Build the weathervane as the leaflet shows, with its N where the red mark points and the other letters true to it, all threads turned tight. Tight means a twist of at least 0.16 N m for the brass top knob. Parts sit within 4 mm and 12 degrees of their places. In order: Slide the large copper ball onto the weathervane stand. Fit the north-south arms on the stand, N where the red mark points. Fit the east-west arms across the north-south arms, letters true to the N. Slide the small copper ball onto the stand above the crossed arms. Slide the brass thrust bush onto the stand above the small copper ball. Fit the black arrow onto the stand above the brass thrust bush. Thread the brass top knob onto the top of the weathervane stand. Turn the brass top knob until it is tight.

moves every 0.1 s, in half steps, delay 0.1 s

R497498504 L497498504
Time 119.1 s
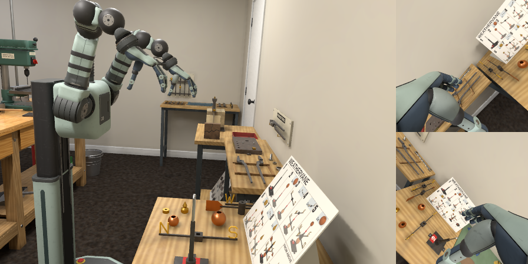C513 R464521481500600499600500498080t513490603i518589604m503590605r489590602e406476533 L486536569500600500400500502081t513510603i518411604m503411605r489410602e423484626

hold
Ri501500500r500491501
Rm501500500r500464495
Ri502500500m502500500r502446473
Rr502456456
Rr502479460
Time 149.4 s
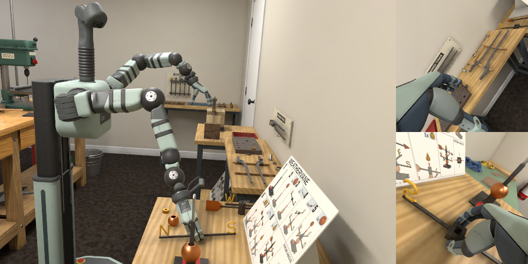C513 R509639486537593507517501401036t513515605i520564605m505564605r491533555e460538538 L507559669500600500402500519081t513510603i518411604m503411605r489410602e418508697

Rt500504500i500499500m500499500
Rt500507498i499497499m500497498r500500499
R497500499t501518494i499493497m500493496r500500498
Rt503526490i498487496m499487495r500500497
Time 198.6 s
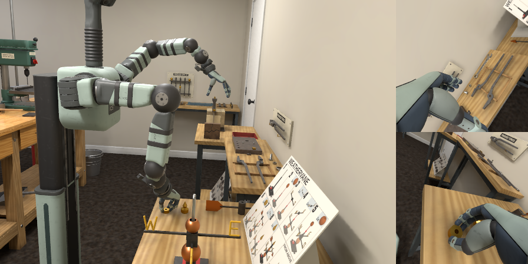C513 R478641527482597519572500569019t513524604i520556605m505555604r492534554e477530490 L527541635500600500402500521081t513510603i518411604m503411605r489410602e438491664

Rt501514496r500500498
Rr500500498
Rr500500498
hold
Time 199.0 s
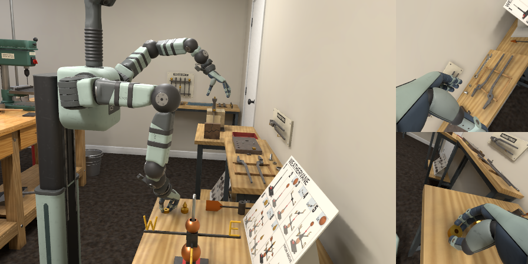C513 R478641527482597519572500569018t513524604i520555605m505555605r492534552e477530490 L527541635500600500402500521081t513510603i518411604m503411605r489410602e438491664

Rr500500498
hold
hold
R498498496r500501498
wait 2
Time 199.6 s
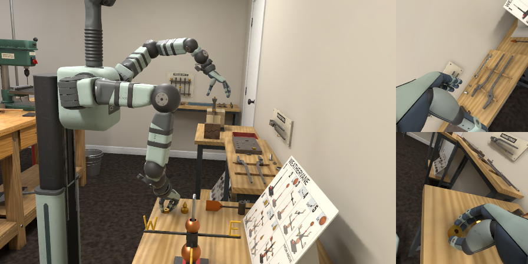C513 R478641527482597519572500569018t512524604i520555605m505555605r492534549e477530490 L527541635500600500402500521081t513510603i518411604m503411605r489410602e438491664

hold
R497476499r500501499
R500452496
R504434480500506500500
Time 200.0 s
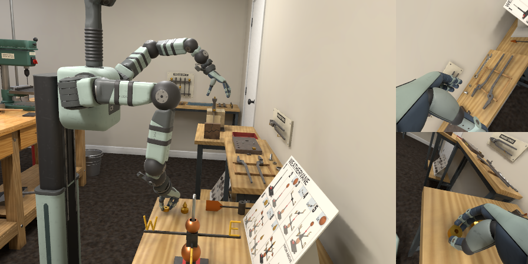C513 R478637526482597519573500569018t512524604i520555605m505555605r492535547e476528490 L527541635500600500402500521081t513510603i518411604m503411605r489410602e438491664

R507424461500512500500
R514426439500520500500
R519436421500526500500e471438461
R522442413502530499500
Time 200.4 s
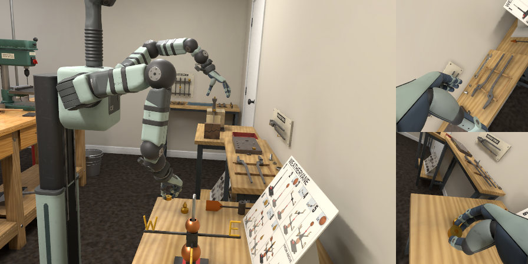C513 R481621516484597520580501560018t512524604i520555605m505555605r492536547e473512484 L526541635500600500402500521081t513510603i518411604m503411605r489410602e438491664

R523444411502530499500
R523444411500530500500
R522444413500530500500
R522444413500530500500
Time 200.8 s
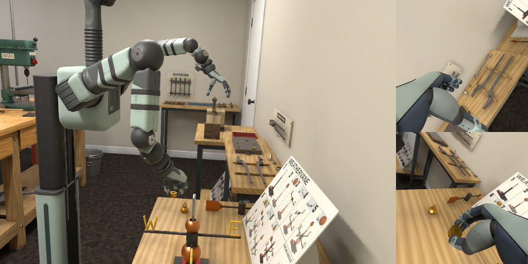C513 R487609496490597524592500540018t512524604i520555605m505555605r492536547e464499475 L527541635500600500402500521081t513510603i518411604m503411605r489410602e438491664

R522444413500530500500
R523446412500530500500
R523446411498530501500
R521444412498530501500
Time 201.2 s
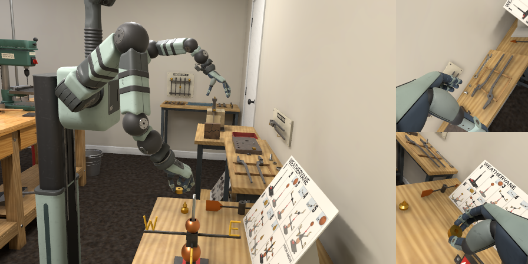C513 R492597477496597526599500517018t512524604i520555605m505555605r492536547e455489470 L526541635500600500402500521081t513510603i518411604m503411605r489410602e438491664

R522444413500530500500
R523444412500530500500
R524444414500528500500
R522448418500528500500
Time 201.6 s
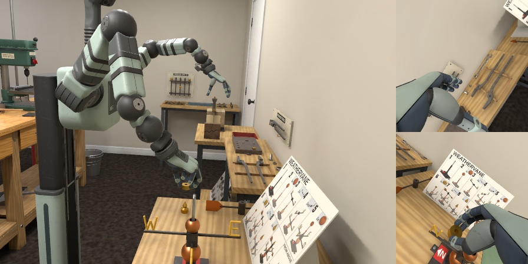C513 R498582455502596526600500492018t512524604i520555605m505555605r492536547e445481468 L526541635500600500402500521081t513510603i518411604m503411605r489410602e438491664

R519452426500526500500
R515466437499522498500
R512484447499518498500
R506502468498510501500
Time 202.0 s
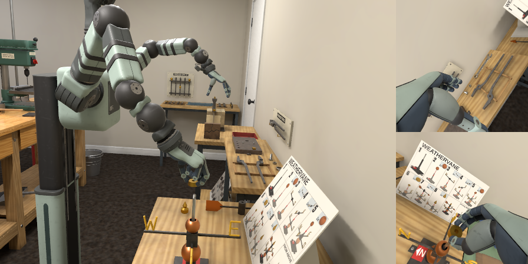C513 R502575442506596526597500476018t512524604i520555605m505555605r492536547e442480466 L527541635500600500402500521081t513510603i518411604m503411605r489410602e438491664

R501516488498504501500t502514496i498491497
R498514501
hold
R496498502
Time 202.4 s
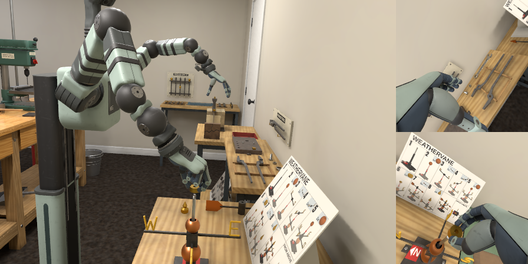C513 R503578439507597525596500473018t513524604i520555605m505554605r492536547e443482465 L527541635500600500402500521081t513510603i518411604m503411605r489410602e438491664

hold
hold
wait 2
R499498503
hold
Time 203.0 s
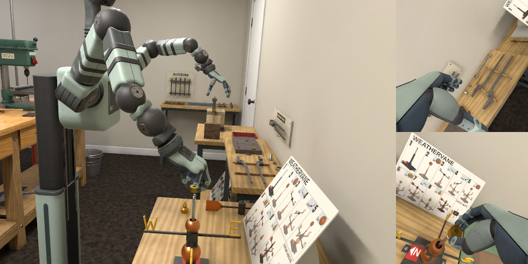C513 R503578439507597525596500473018t513524604i520555605m505554605r492536547e443482465 L527541635500600500402500521081t513510603i518411604m503411605r489410602e438491664

hold
hold
R498504501501500497500
R498512501500500496500
R496514500
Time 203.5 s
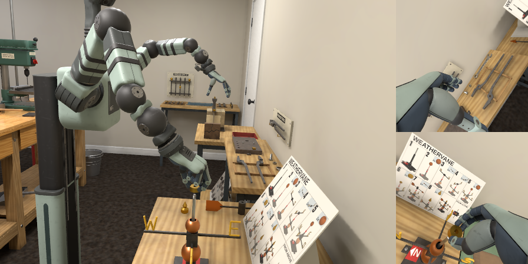C513 R503578439508596525596499473018t513524604i520555605m505554605r492536547e444482464 L527541635500600500402500521081t513510603i518411604m503411605r489410602e438491664

R496514502499500498500
R498514501
R498512501
hold
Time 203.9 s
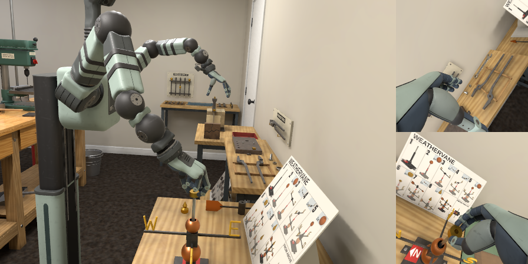C513 R503582439509596525596498473018t513524604i520555605m505554605r492536547e444484463 L527541635500600500402500521081t513510603i518411604m503411605r489410602e438491664

hold
hold
R496516502
R498532501
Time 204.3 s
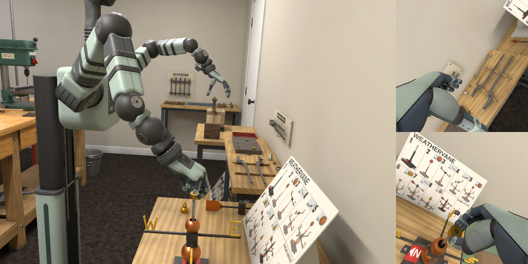C513 R503582439509596525596498473018t513524604i520555605m505554605r492536547e445484463 L527541635500600500402500521081t513510603i518411604m503411605r489410602e438491664

R497540499
R497544499
R498542501
R496538502
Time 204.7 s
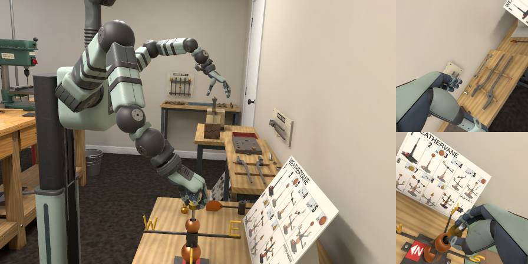C513 R503591439509596525596498473018t513524604i520555605m505554605r492536547e447490459 L527541635500600500402500521081t513510603i518411604m503411605r489410602e438491664

R498528501
R498518501
R496510502
hold
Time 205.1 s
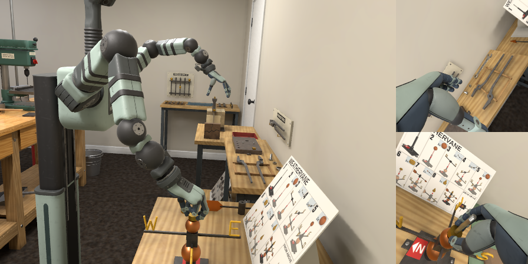C513 R503598439509596525596498473018t513524604i520555605m505554605r492536547e449495457 L527541635500600500402500521081t513510603i518411604m503411605r489410602e438491664

R497498499
Rt501515496
Rt500511497i499493498m500496498
Rt500504499i500498499m500498499
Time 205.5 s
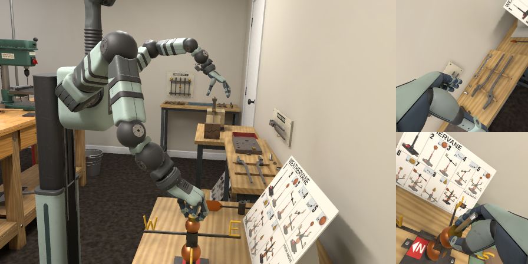C513 R503599439509596525596498473018t513524604i520555605m505554605r492536547e450496457 L527541635500600500402500521081t513510603i518411604m503411605r489410602e438491664

Rt500499500i500501500m500501500
hold
Rt500499500i500501500m500501500
Rt500499500m500501500
Rt500497500i500503500m500503500
Rt500496500i500504500m500504500
Ri500503500m500504500r500499501
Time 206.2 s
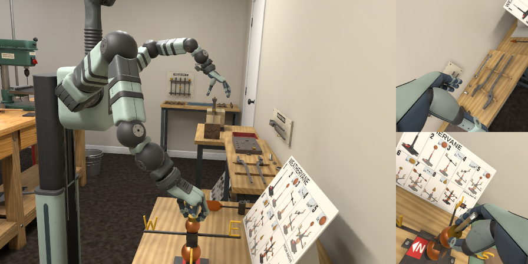C513 R503599439509596525596498473024t512521604i520558605m505557605r492536547e450496457 L527541635500600500402500521081t513510603i518411604m503411605r489410602e438491664

Rm500503500r500499504
R498494501i500501500m500502500
R496478497t500496500i500504500m500504500r500499505
R496458496500498500500r500499505
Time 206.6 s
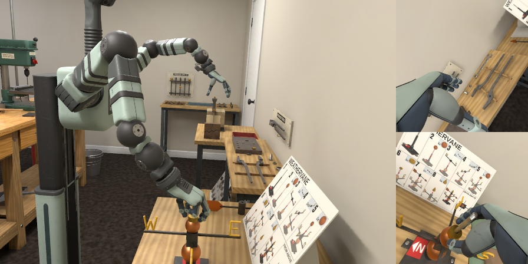C513 R503598439509596525596498473030t512518604i520561605m505561605r492535550e449496457 L527541635500600500402500521081t513510603i518411604m503411605r489410602e438491664

R505444511498492501500
R516446532496486502500r500500503
R530476561494478501500t500496500i500504500m500504500
R541508582494474501500t501495500i500505500m500505500e543504546
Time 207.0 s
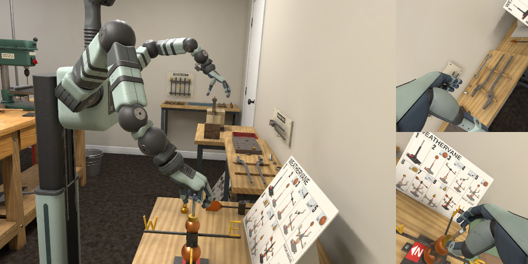C513 R505587443507597523598498480038t512514604i520565605m505565605r492534555e449488464 L526541635500600500402500521081t513510603i518411604m503411605r489410602e438491664

R544524590494474501500
R544526590494474501500
R544526590494472501500
R542524589493472499500
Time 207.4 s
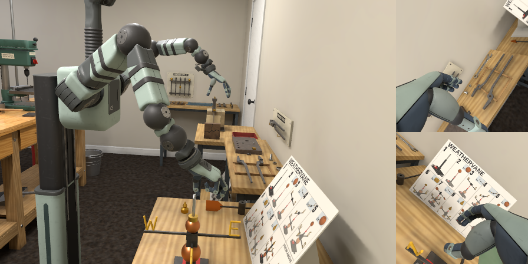C513 R515592461502598520600499498046t513510604i520569605m505569605r492534555e457490472 L527542635500600500402500521081t513510603i518411604m503411605r489410602e438491664

R542524589493474499500
R544524588493474499500
R544526588493474499500
R544526588493474499500
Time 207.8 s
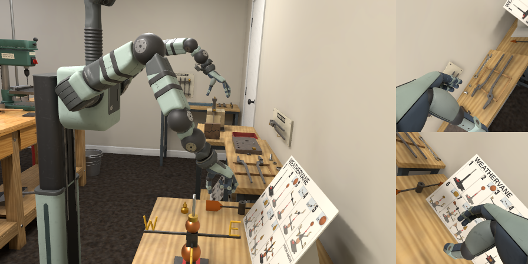C513 R525598481498599514598499519047t513510604i520569605m505569605r492534555e466495483 L526541635500600500402500521081t513510603i518411604m503411605r489410602e438491664

R544526588494472496500
R542526589494472496500
R542524589494474496500
R544524588494474496500
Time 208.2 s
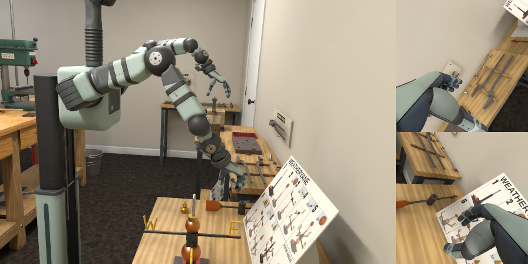C513 R535604501497600508592500540047t513510604i520569605m505569605r492534555e472503494 L527541635500600500402500521081t513510603i518411604m503411605r489410602e438491664

R543526586494474496500
R542526584494474496500
R539526579496476496500
R535528570496478496500
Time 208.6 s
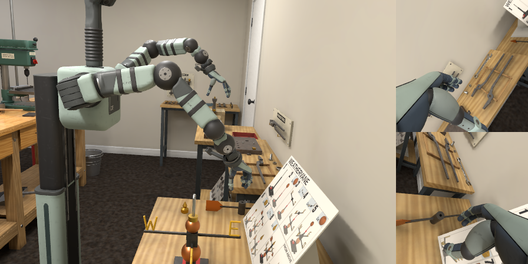C513 R545610520498600503582500557047t513510604i520569605m505569605r492534555e476515503 L527541635500600500402500521081t513510603i518411604m503411605r489410602e438491664

R523534551496484497500
R512538530499490498500
R504534513
R501526502
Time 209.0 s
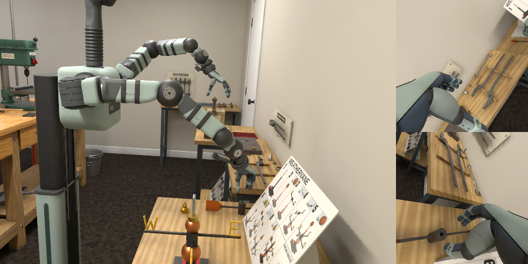C513 R551618533499600500574501568047t513510604i520569605m505569605r492534555e478529507 L527542635500600500402500521081t513510603i518411604m503411605r489410602e438491664

R497512499499500498500
R496502497
hold
hold
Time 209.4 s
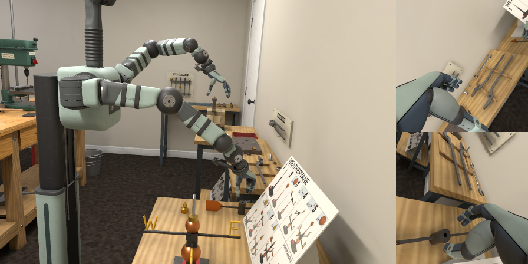C513 R551622533500600500573500568047t513510604i520569605m505569605r492534555e478534507 L527541635500600500402500521081t513510603i518411604m503411605r489410602e438491664

hold
hold
hold
R496496496
hold
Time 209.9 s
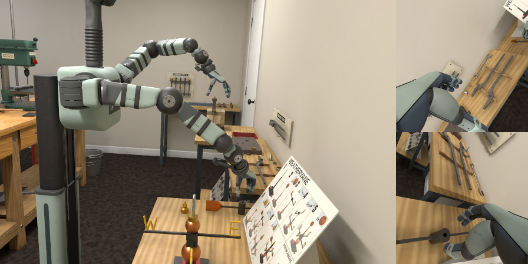C513 R551622533500600500573500568047t513510604i520569605m505569605r492534555e478534507 L527541635500600500402500521081t513510603i518411604m503411605r489410602e438491664

R495498498
hold
hold
R496514500
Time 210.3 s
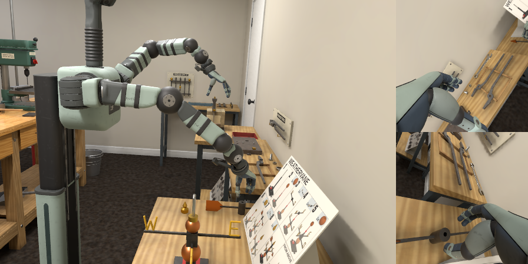C513 R551622533500600500573500568047t513510604i520569605m505569605r492534555e478533507 L527541635500600500402500521081t513510603i518411604m503411605r489410602e438491664

R494532501
R496538500
R497536499t500503500i500498500m500499500
R495530498t500504500i500495500m500495500
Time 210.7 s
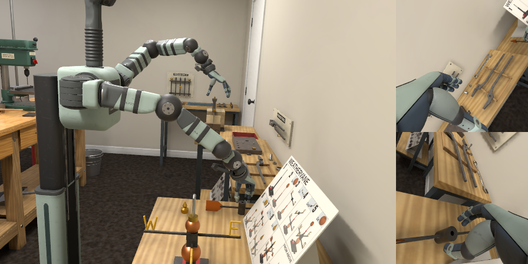C513 R551630533500600500573500568046t513510604i520569605m505569605r492534555e477542506 L527541635500600500402500521081t513510603i518411604m503411605r489410602e438491664

R495520498t500508500i500496500m500497500r500500499
R496508497t500501500i500499500m500499500r500499500
Rt499500500i500499500m500499500r500499500
Rt500508499i500495500m500495499r500500499
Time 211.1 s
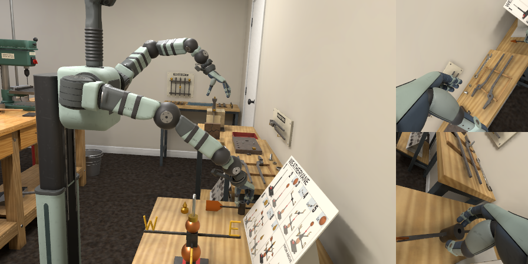C513 R551633533500600500573500568039t513515604i520566605m505566605r492533555e476546506 L527541635500600500402500521081t513510603i518411604m503411605r489410602e438491664

Rt500500501i500499500m500499500r500501500
Rt500503500i500497500m500497500
Rt500503501i500495500m500495501r500500501
Rt500508500i500491500m500491500
